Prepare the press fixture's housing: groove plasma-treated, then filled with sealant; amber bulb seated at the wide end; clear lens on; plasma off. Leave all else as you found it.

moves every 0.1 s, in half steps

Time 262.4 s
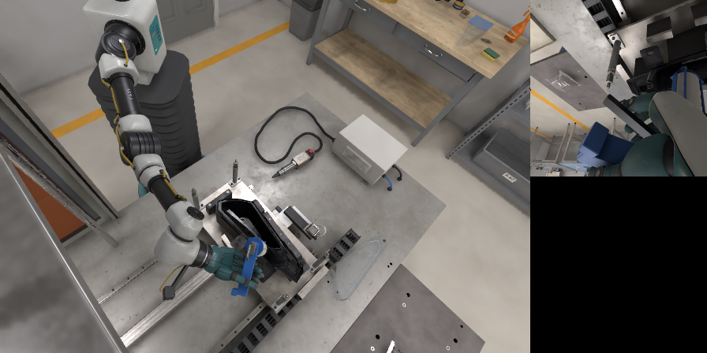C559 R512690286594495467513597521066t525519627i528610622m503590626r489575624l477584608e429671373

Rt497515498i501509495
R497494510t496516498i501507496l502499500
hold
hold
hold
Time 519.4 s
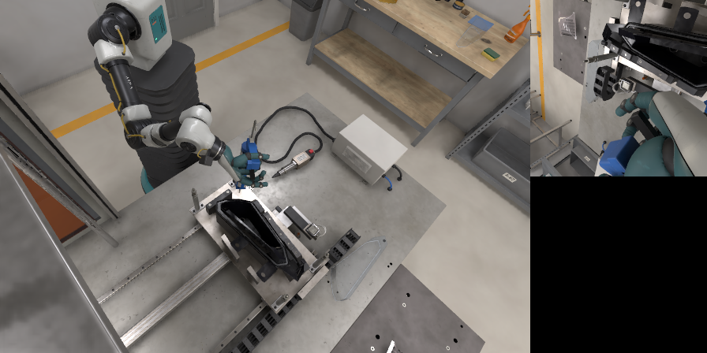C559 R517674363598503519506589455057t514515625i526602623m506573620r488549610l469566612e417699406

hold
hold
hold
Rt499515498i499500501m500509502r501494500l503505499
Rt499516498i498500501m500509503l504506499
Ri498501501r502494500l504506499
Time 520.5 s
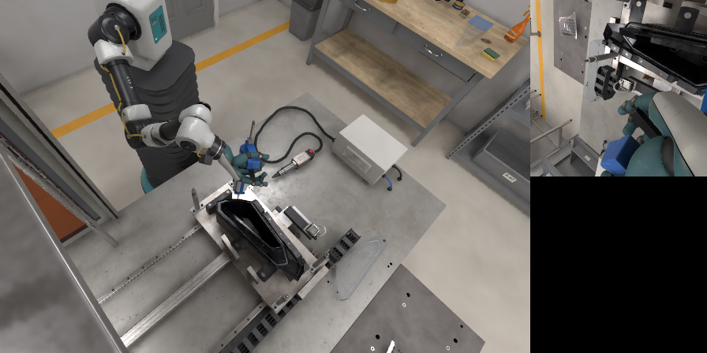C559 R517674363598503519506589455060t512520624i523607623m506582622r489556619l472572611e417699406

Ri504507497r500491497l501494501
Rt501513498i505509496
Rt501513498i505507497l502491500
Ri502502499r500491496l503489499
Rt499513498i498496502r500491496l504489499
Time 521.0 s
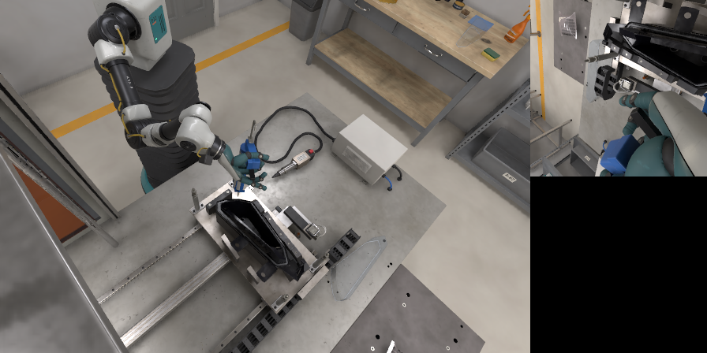C559 R517673363598503519506589455064t513521624i529617619m506582622r488555618l471572612e417699406

Rt499501500i496493504r501491496l504489499
Ri498495503r501492497l505489499
Rt500503500i500498501
Rt501508500i501503499l506490498
Rt501508500l506492499
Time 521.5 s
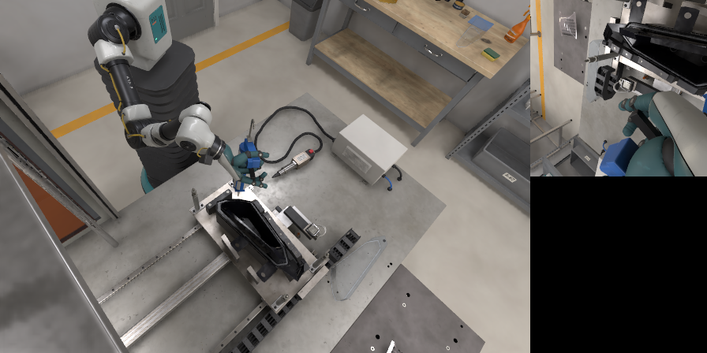C559 R517673363598503519506589455068t512514624i526612622m506582622r487552617l471567612e417699406

Rt500507500l505494499
hold
hold
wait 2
Rt500506500i501507496r501493497l503512500
Rt500505500i502506497l504513499
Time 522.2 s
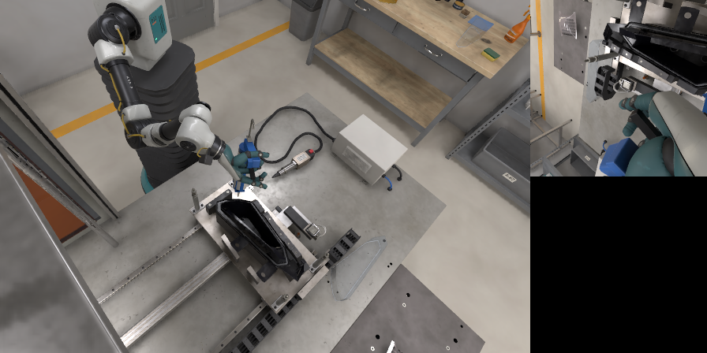C559 R517673363598503519506589455070t512514624i526615620m506582622r487552617l471570612e417699406

Rt500504500i502505497r502492496l504513498
Rt502503501i502505497l503507499
Rt502503501i501505497l502501500
Ri500504497l501497501
hold
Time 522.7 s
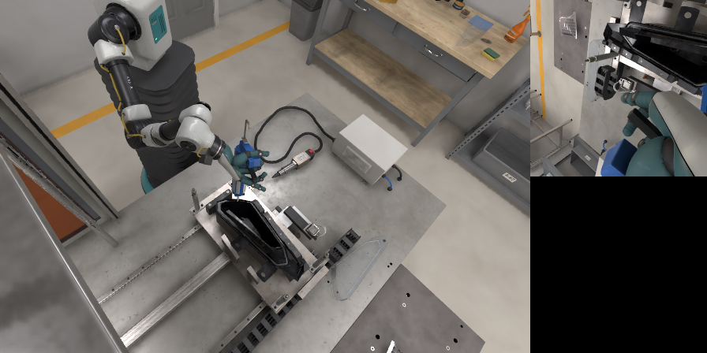C559 R517673363598503519506589455077t511510625i528622617m506582622r487553617l472580611e417699406

hold
Rt502505501i500502499l502497500
Rt501504500
Rt501504500
Rt501503500l502498499
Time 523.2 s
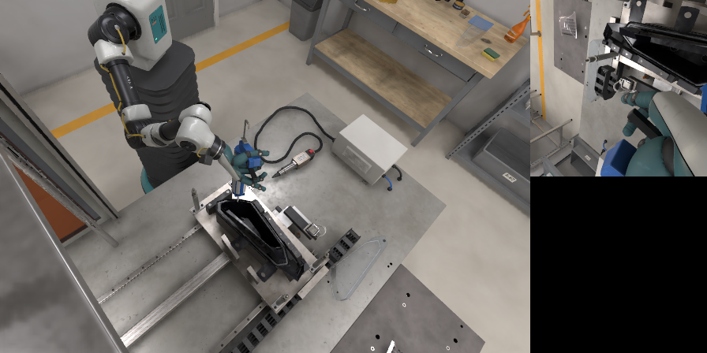C559 R517673363598503519506589455078t512509625i528621617m506582622r487553617l473577611e417699406

hold
Rl498504499
Rl498504499
Rt502503501l499501499
Rl501498499
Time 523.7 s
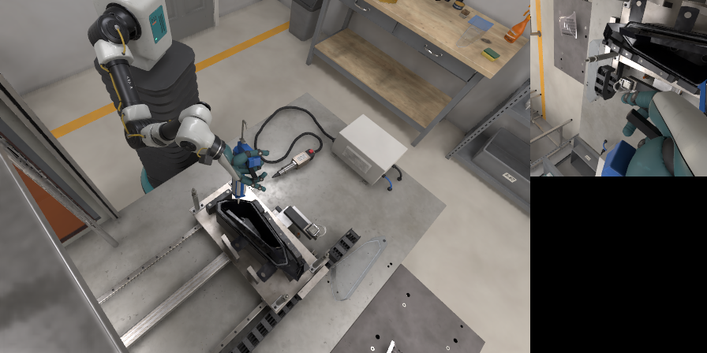C559 R517673363598503519506589455079t511508624i528622617m506582622r487553616l471578610e417699406

Rl501496499
Rt501504500
hold
hold
hold
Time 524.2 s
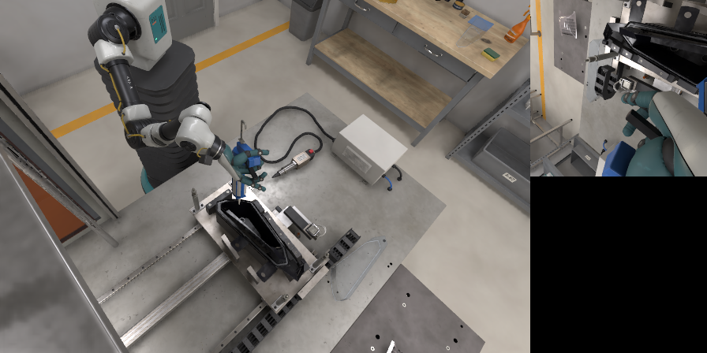C559 R517673363598503519506589455081t511506624i528622617m506582622r487552616l472574609e417699406

hold
Rt504515500l499492501
Rt504516500
Rl499492500
Rt500510501r502490496l501491500
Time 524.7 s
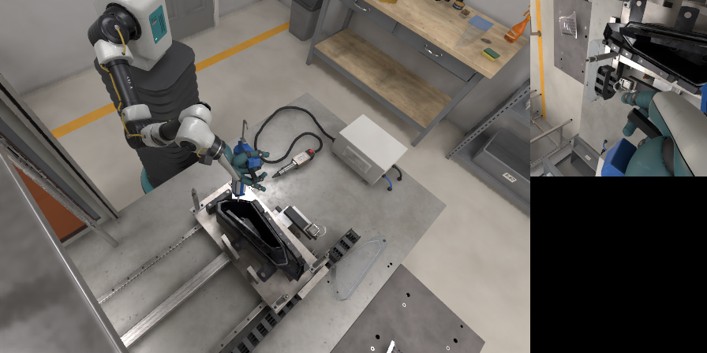C559 R517673363598503519506589455075t514512624i528622617m506582622r487552616l470568610e417699406

Rt498508500l501491499
Rl501491499
Rt497510500r502492496l503491499
hold
hold
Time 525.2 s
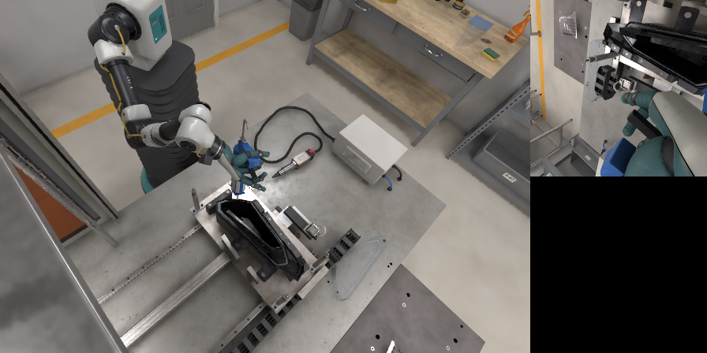C559 R517673363598503519506589455077t514510625i528622617m506582622r488550615l470563610e417699406

R516498505505496509500
R531504509509494511500r501493496
R537510511509494511500r501492496
R527516512507496509500
R511520507
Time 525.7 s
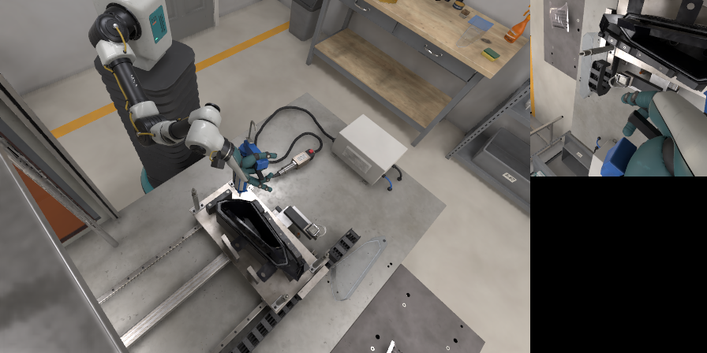C559 R524677364597507523504591459077t514510625i528622617m506582622r487548614l468562610e425697409

R500520504r503493496
R494514501
hold
R498494504504500504500
hold
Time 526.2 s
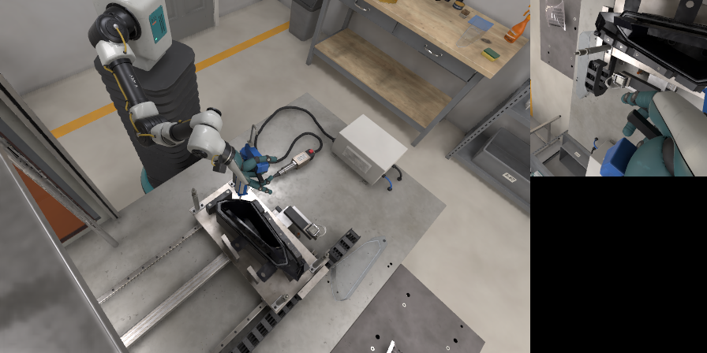C559 R524680364597507523504591459077t514510625i528622617m506582622r489548613l470562610e424698410

hold
R495500508
R491506507504498502500
R491506507
R494498503502498502500
